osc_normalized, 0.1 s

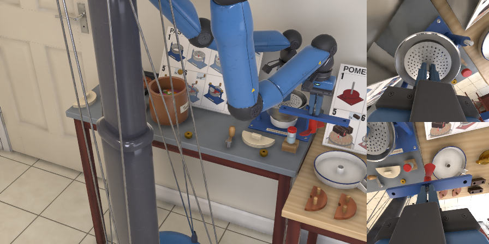R 450 -243 209, 0 0 -100, 41 -91 0, 9. L 547 -45 133, 0 0 -100, -49 -87 0, 11. Base. Camera -722 -1023 1087, 52 65 -56, 77 -64 -3

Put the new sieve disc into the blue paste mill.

[0.000, 0.000, 0.000, 0.000, 0.000, 0.000, 1.00, -0.001, 0.000, -0.059, 0.000, 0.000, 0.000, 1.00, 0.000, 0.000, 0.000]
